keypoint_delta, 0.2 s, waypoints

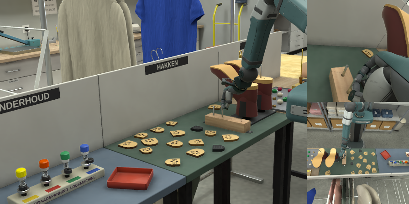R 290 561 1793, -31 95 3, -3 -5 100, 0, tips 18 35 106, 20 51 108, 6 44 65. Base. Camera 1440, -1 28 96, 100 4 0

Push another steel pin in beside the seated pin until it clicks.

R500490500500501500500501500t501513493i502488491m500500499
